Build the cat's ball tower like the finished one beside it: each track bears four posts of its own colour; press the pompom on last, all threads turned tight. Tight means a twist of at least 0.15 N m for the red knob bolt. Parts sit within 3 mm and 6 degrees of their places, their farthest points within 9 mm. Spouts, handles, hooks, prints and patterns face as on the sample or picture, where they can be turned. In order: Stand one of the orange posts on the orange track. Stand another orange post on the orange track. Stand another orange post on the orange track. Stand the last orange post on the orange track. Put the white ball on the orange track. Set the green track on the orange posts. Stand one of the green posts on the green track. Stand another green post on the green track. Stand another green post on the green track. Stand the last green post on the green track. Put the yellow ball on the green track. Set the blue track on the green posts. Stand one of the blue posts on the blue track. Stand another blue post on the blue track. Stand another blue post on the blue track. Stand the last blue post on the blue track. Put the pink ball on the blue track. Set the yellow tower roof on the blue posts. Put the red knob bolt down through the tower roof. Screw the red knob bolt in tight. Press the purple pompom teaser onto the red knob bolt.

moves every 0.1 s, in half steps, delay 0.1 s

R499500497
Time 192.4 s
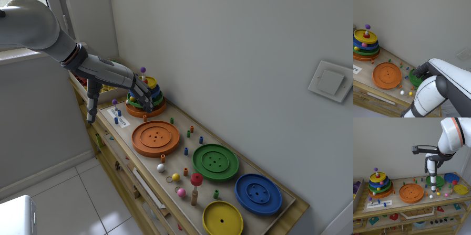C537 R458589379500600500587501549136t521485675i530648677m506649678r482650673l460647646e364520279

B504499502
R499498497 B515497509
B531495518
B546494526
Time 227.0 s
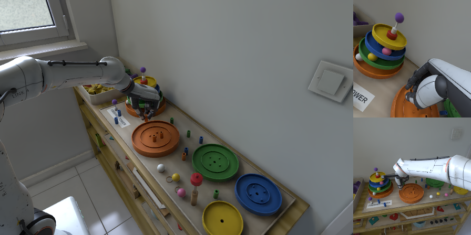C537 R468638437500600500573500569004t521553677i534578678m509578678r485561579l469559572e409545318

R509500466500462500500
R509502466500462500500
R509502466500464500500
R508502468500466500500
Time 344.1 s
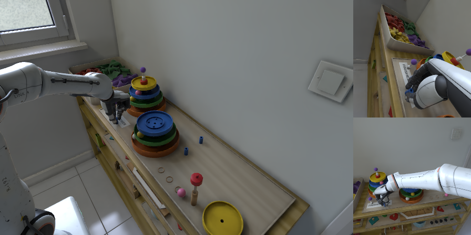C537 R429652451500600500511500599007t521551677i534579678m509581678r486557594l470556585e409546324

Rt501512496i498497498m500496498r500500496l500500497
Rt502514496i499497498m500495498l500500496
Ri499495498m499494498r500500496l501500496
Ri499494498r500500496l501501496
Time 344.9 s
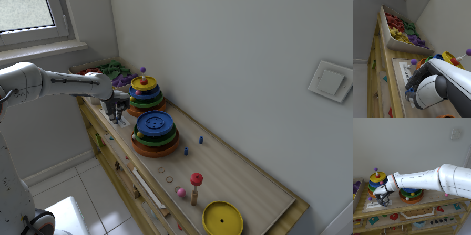C537 R429652451500600500511500599005t522554676i534578678m509581677r486558585l470557577e409546324

R501464498t501513496m499494497r500501496l500501497
R501438498i498493498r500501497l500501497
R499416497r500502498l500501498
R506404492t501514495i498492497m500493497
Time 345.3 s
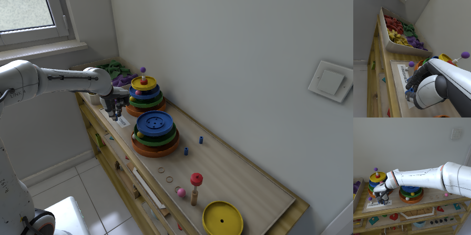C537 R429645451500600500511500599005t522554676i534579678m508581677r486559581l469559573e408546322

R520400484t501515495r499502499
R538414471
R560440455
R578462444499502502500
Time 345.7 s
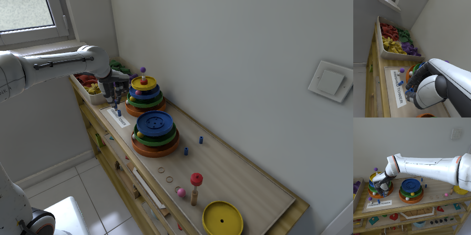C537 R435624446500600501511499599004t521554676i533578678m508581677r486561580l469559572e407545313

R584478436
R587490435
R587492435
R587492435498502499500
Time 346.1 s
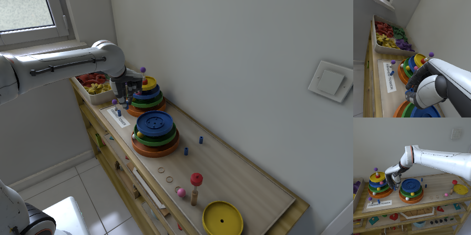C537 R453619433499600501512499599004t521554676i533578678m508581677r485561580l469559572e405545308

R587492435
R583496438
R582504440
R564516453496502498500
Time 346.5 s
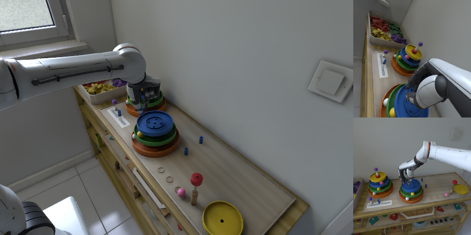C537 R469618421499600501513499599004t521554676i533578678m508581677r485561580l469559572e404545308

R539532469
R516532486
hold
R501502498
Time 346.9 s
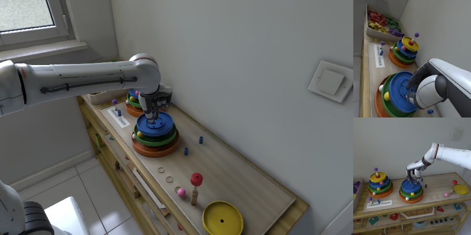C537 R478623414500600500513500599004t521554676i533578678m508581677r485561580l469559572e406545309

hold
hold
R500506500
R501512503
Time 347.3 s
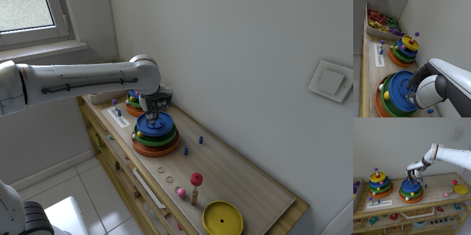C537 R478624414500600500513500599004t521554676i533578678m508581677r485561580l469559572e405545309

R500514500
R499514497
R500514496
R500516496
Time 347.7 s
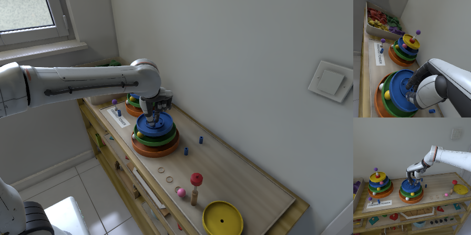C537 R478627415500600500514500599004t521554676i533578677m508581677r485561580l469559572e406545310

R499518497
R499518497
hold
hold
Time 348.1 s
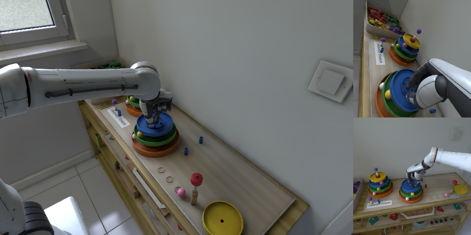C537 R478628415501600500513500599004t521554676i533578677m508580677r485561580l469559572e406545310

hold
R501508498t501507498i499496499m500496499
R501506498t500501500i500499500m500499500
R500502500t500499500i500501500m500501500
R500496500t500499500i500502500m500502500
R500476500t500499500i500502500m500503500
